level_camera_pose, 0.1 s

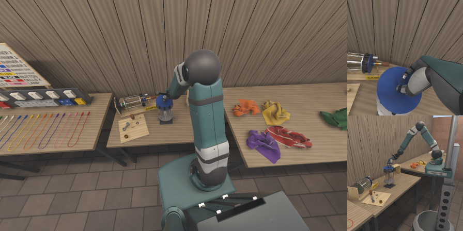R -71 647 613, -40 91 6, 18 1 98, 14, tips 15 27 124, 15 67 125, 7 45 63. Camera 926, 0 82 58, 100 0 0
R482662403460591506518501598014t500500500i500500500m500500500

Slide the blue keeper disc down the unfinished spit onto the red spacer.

R482665403460591506518501598000t502510498i502488497
